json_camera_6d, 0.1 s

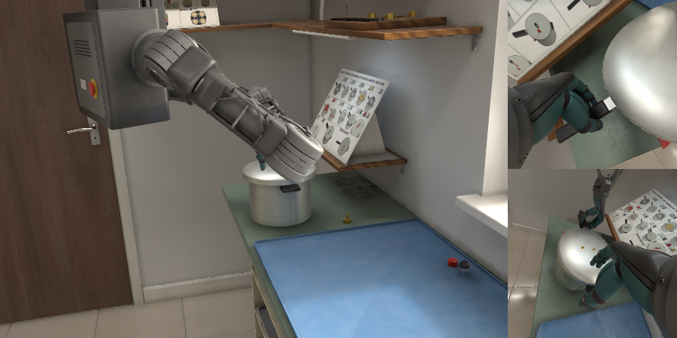R 41 -23 1530, 5 95 29, 32 -29 90, 76, tips 15 3 125, 23 92 127, 6 96 125, -10 40 66. L 50 -40 1841, -30 93 22, -93 -23 -29, 30, tips 15 -19 124, 22 -64 126, 4 -64 126, -12 -60 121. Base. Camera 687, -6 -95 -31
{"right": {"position": [0.041, -0.023, 1.530], "rotation": [-0.946, -0.050, 0.319, 0.320, -0.292, 0.901], "gripper": 0.076, "thumb": [0.015, 0.003, 0.125], "index": [0.023, 0.092, 0.127], "middle": [0.006, 0.096, 0.125], "ring": [-0.010, 0.040, 0.066]}, "left": {"position": [0.050, -0.040, 1.841], "rotation": [0.221, 0.291, -0.931, -0.928, -0.230, -0.293], "gripper": 0.030, "thumb": [0.015, -0.019, 0.124], "index": [0.022, -0.064, 0.126], "middle": [0.004, -0.064, 0.126], "ring": [-0.012, -0.060, 0.121]}, "base": [0.000, 0.000, 0.000]}

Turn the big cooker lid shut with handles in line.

{"right": {"position": [0.093, -0.023, 1.541], "rotation": [-0.946, -0.052, 0.319, 0.320, -0.294, 0.901], "gripper": 0.061, "thumb": [0.015, 0.012, 0.125], "index": [0.023, 0.086, 0.126], "middle": [0.006, 0.084, 0.125], "ring": [-0.010, 0.040, 0.067]}, "left": {"position": [0.047, -0.051, 1.837], "rotation": [0.224, 0.288, -0.931, -0.925, -0.240, -0.296], "gripper": 0.038, "thumb": [0.015, -0.014, 0.124], "index": [0.022, -0.069, 0.126], "middle": [0.004, -0.069, 0.126], "ring": [-0.012, -0.066, 0.121]}, "base": [0.000, 0.000, 0.000]}
